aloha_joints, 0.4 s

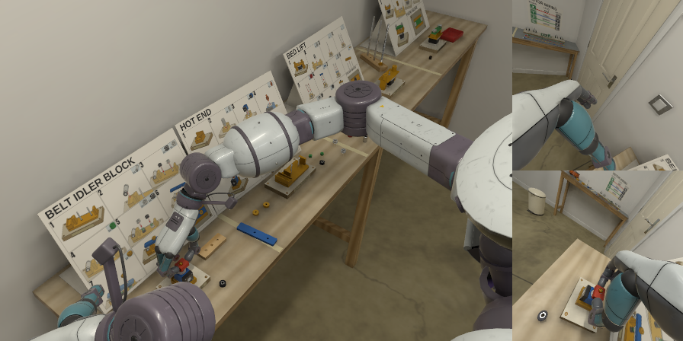R joints 112 40 -93 93 101 -49 -28, 760 -37 76, 0 1 -100, 27 96 0, 13, tips 24 33 134, 26 79 136, 9 54 93. L joints 78 50 -11 129 41 -110 116, 697 343 425, 66 -44 -61, -42 -89 19, 119, tips 21 14 152, 30 -130 154, 6 -130 154. Torso joints 422. Base. Camera 294 543 1017, 31 -69 -65, -91 -41 0
[1.354, 0.879, -0.191, 2.245, 0.718, -1.925, 2.026, 1.00, 0.021, 0.014, 0.152, 0.030, -0.130, 0.154, 0.006, -0.130, 0.154, 1.956, 0.690, -1.632, 1.624, 1.771, -0.849, -0.486, 0.11, 0.024, 0.033, 0.134, 0.026, 0.079, 0.136, 0.009, 0.054, 0.093, 0.422, 0.000, 0.000, 0.000]

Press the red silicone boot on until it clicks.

[1.354, 0.879, -0.191, 2.245, 0.718, -1.925, 2.026, 1.00, 0.021, 0.013, 0.152, 0.030, -0.130, 0.154, 0.006, -0.130, 0.154, 1.956, 0.690, -1.632, 1.623, 1.771, -0.849, -0.486, 0.00, 0.025, 0.037, 0.132, 0.027, 0.075, 0.134, 0.009, 0.054, 0.086, 0.422, 0.000, 0.000, 0.000]
